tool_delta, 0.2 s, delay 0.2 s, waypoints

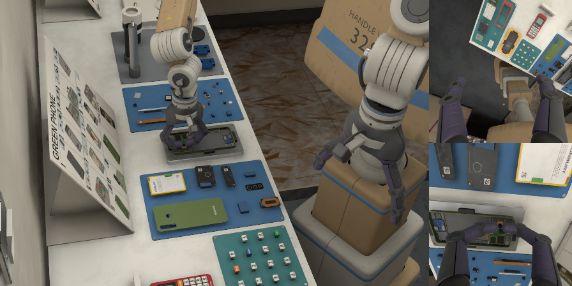R -15 1066 1093, 1 100 0, -96 1 -27, 5, tips 0 -12 130, 0 10 131. L 259 679 619, 0 100 0, -69 0 72, 126, tips 0 75 146, 0 -74 147. Base. Camera 1096, 4 69 72, 100 -6 0

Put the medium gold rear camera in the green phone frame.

R500499500499500503495t500505497i500492495 L500500500500500500500 B500500501
